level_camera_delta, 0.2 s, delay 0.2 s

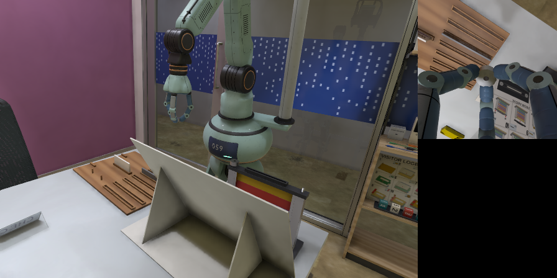R -95 238 846, -1 100 1, 76 1 -65, 18, tips 0 -19 146, 15 8 146, -13 6 145. Base. Camera 491, 2 34 94, 100 -7 0

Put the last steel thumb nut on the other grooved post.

R555500454500465499485t500520490i482484487m517486488
